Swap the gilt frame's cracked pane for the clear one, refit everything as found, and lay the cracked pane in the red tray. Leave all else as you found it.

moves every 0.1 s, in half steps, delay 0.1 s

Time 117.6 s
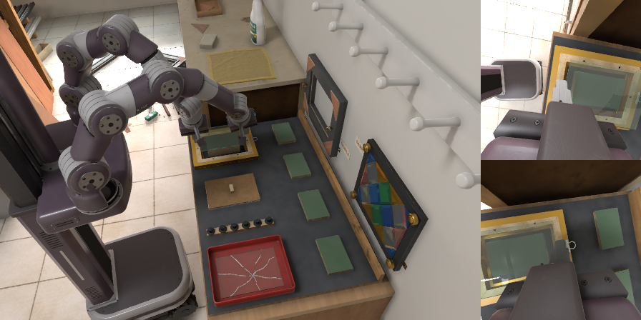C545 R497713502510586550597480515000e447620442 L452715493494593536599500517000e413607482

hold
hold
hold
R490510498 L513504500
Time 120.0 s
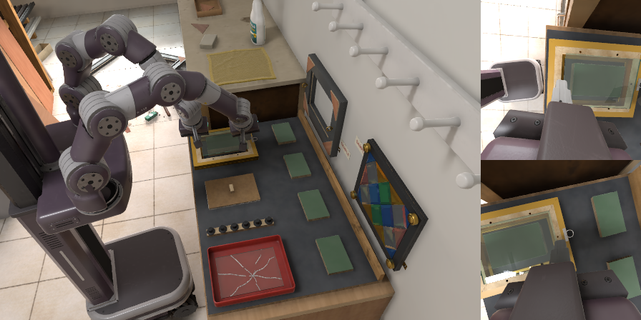C545 R498714493511588547599486503000e447617437 L455715489500594533600500500000e413606481

R488498433493536512500 L526498470492536506500
R488498433491536513500 L526496470491536504500
R488500433491538513500 L525498468491534504500
R488500433491538513500 L526498470491536504500
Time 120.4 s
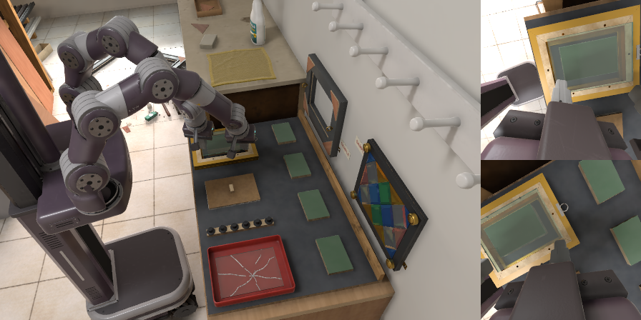C545 R497714479514591539597495478000e446612432 L461714482504596527597504474000e414607479

R488500433493538512500 L526498470491536504500
R489498432493536512500 L526498470491536504500
R488500433491536513500 L526498470491536504500
R488500433491536513500 L526500470491536504500
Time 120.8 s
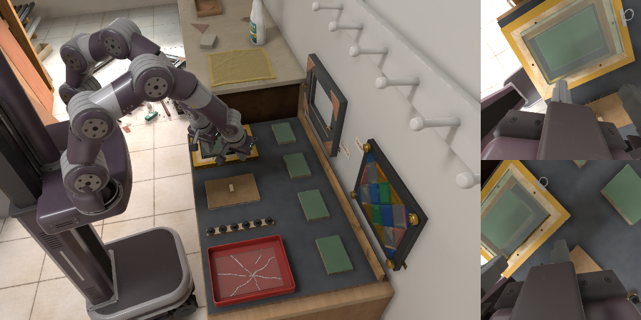C545 R495714465514594531589502454000e445607427 L466714476506598520587505450000e417608478

R488500433490538511500 L526500472491534504500
R488500433490538511500 L525500473491534504500
R488500433491538513500 L525500473491536504500
R488502433493536512500 L525500473491536504500
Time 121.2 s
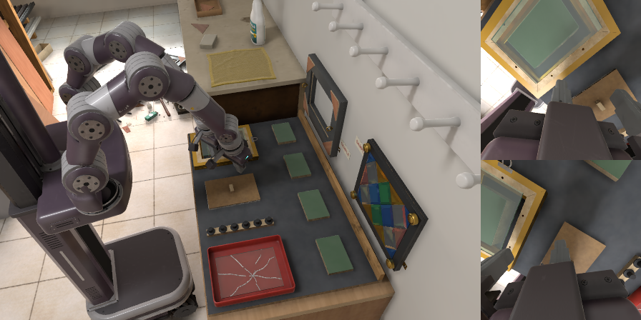C545 R492714451513597521573505432000e444604423 L472715470507599513571504430000e420611477

R488502433493536512500 L526500472491536504500
R488502433491538513500 L526502472491536504500
R486502434491538513500 L525504473491536504500
R486502434490536511500 L521512474491536504500
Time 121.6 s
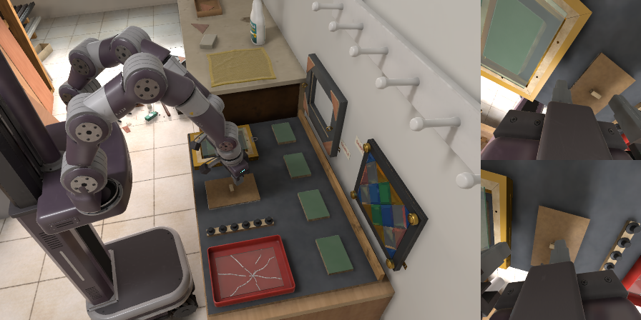C545 R490715437508599514552508415000e445603418 L478715464505600505550502414000e423614476

R488504437490536511500 L516520479491536504500
R488518448493536512500 L509526487493534503500
R490530460492534511500 L504528494492530502500
R492532479493526508500 L499524498494524501500
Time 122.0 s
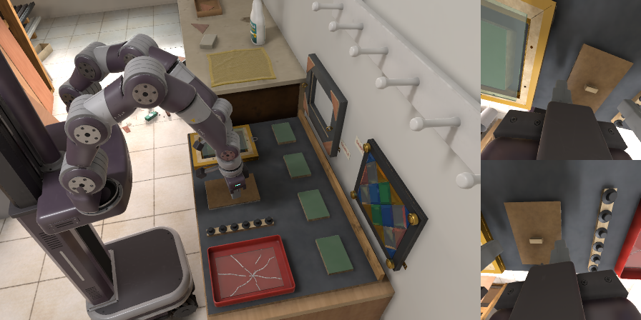C545 R488718425502600508528507404000e448604414 L481720460502600499527498404000e427620476

R497524493495516504500 L496516502496516502500
R497512499497508504500 L496506502498508501500
hold
hold
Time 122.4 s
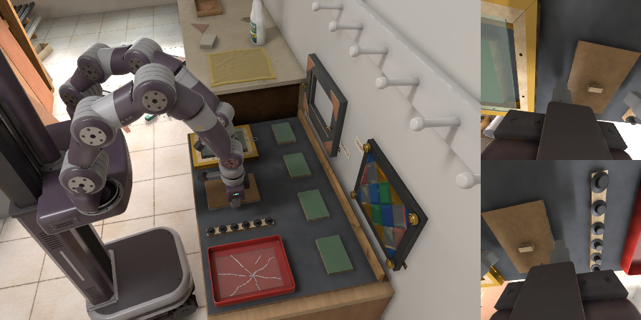C545 R488722423499600504517504402000e450607414 L481723460501600496517496402000e428621477

hold
L498498501
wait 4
R497498504 L497498504
hold
hold
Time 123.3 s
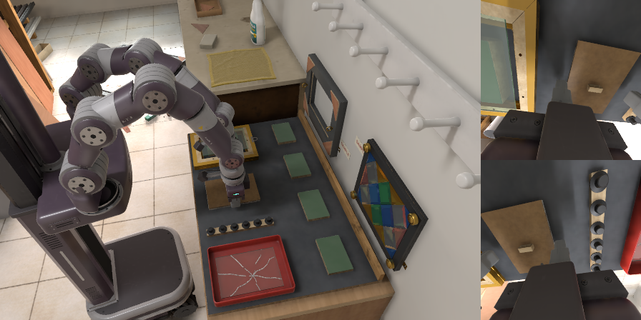C545 R488722424499600504517504402000e450607415 L481723460501600496517496402000e428621477

hold
R496512502 L497510499
R497524504 L496524500498500501500
R497530504502498499500 L496530500498498501500
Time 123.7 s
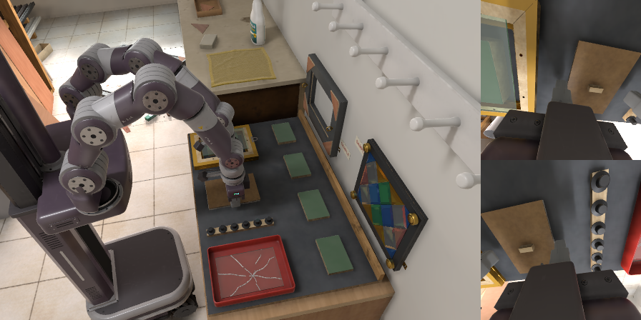C545 R488724424499600504517504402000e452609415 L481725460501600496517496402000e429623477

R500526504 L498526501
R498514505 L498516496
R496502511 L498504492
R495500513 L500500487
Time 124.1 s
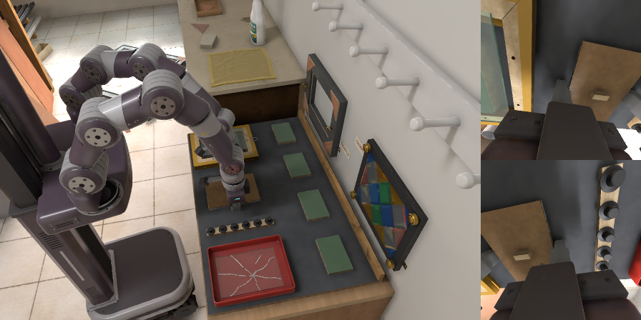C545 R488729425499600505518505402000e453611416 L481729460501600496518496402000e430625476

R495500513 L501500484
R496500511
R497496508 L500498491
R497484508 L500486491
